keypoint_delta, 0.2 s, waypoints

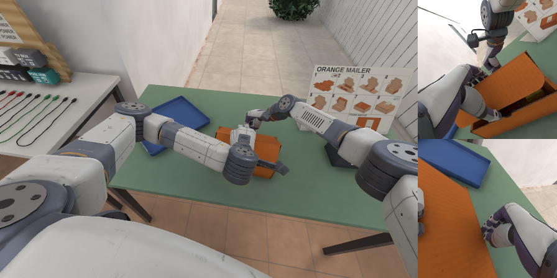R 180 563 510, -17 98 -12, -55 0 83, 0, tips 14 43 123, 21 52 126, 4 51 125, -12 51 121, -27 53 109. L 130 483 364, 10 93 36, -23 38 -90, 82, tips 15 1 125, 21 -95 126, 4 -96 125, -13 -93 121, -27 -92 108. Base. Head 24 51. Camera 1410, 0 77 64, 100 0 0

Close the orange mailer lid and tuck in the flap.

R500502501t502501499i500498499m500500500r500501500l500500500 L498507498510491538499492499t500487501i500506501m500504500r500504501l499498499 B500500500
